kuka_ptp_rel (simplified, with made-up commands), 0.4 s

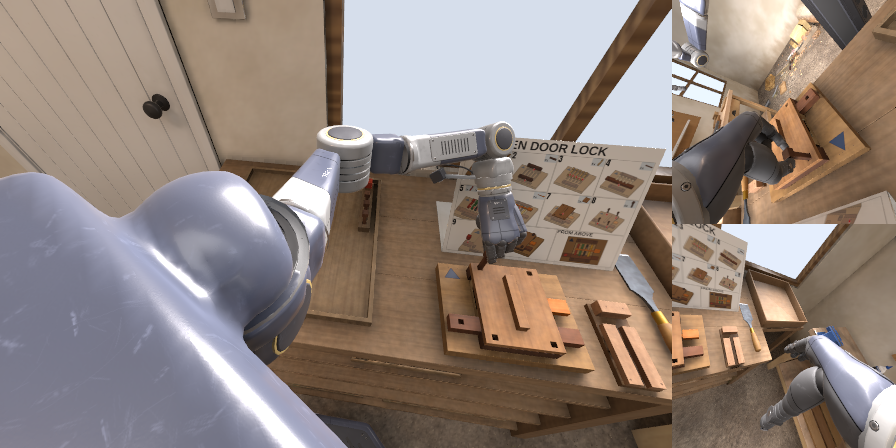R joints 50 85 -56 99 63 -97 37, 530 -239 330, 0 0 -100, 100 0 0, 96, tips 15 -12 123, 21 106 124, 4 106 125, -13 107 122, -28 104 102. L joints 31 78 -87 45 123 -90 -126, 562 159 118, 19 -24 -95, 67 74 -5, 5, tips 15 -33 124, 16 -60 125, 7 -45 62, -10 -42 56, -22 -41 51. Torso joints 606. Base. Head 54 49. Camera 80 62 643, 38 53 -76, 81 -59 0

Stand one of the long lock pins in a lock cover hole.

L: PTP_REL {A1 -0.24, A2 -1.04, A3 -0.09, A4 -0.67, A5 -0.64, A6 0.45, A7 -0.86}
L: GRIP(0.0)
